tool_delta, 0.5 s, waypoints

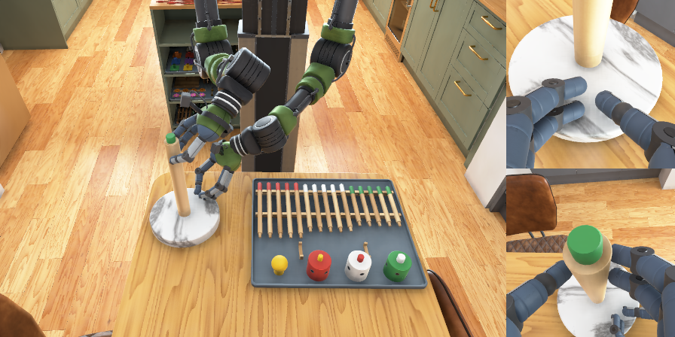R -169 573 650, -74 67 -7, -10 0 100, 30, tips 0 -24 145, 12 22 147, -12 22 147. L -133 762 703, -56 56 -61, -73 1 68, 8, tips 0 13 145, 12 -12 147, -12 -12 146. Base. Camera 1762, 0 69 72, 100 0 0

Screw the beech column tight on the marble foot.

R501502504573500433507t500497500i500503500m500504500 L486500507499497499510t500501501i500499500m500482506 B500500500
